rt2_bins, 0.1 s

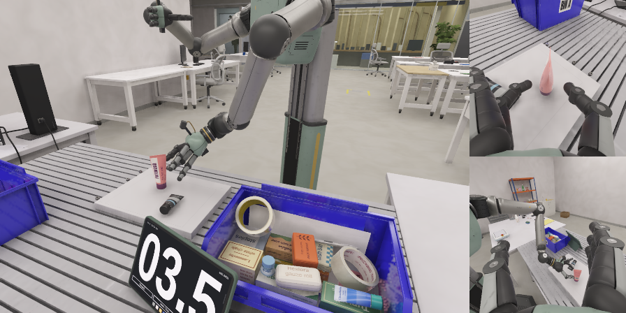R 502 -53 577, -16 99 -7, 99 16 -3, 126, tips 0 -75 145, 23 74 147, 0 74 147, -23 74 147. L 593 204 118, 85 -5 -52, -6 -100 1, 52, tips 0 36 145, 23 -100 131, 0 -34 146, -23 -101 131. Camera 698 1044 510, -35 -84 -41, -92 38 1

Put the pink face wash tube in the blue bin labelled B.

0 128 128 128 128 128 128 0 128 128 128 128 128 128 128 128 128 128 128 128 133 128 125 128 128 128 148 128 128 128 128 128 128 128 128 128 128 128 128
